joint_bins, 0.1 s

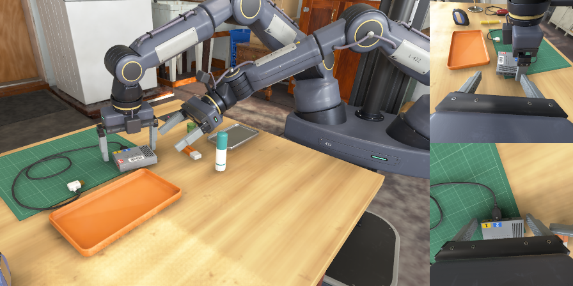R joints 15 54 -21 51 -10 68 95, 573 -490 20, -6 -13 -99, -89 46 0, 110. L joints -60 86 -3 51 -88 33 -81, 516 -401 58, 77 -39 -50, -45 -89 0, 88. Torso joints 368. Camera 1027 20 395, -77 -44 -47, -52 85 4

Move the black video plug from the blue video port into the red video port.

130 129 128 124 128 130 126 254 128 128 128 128 128 128 128 204 128
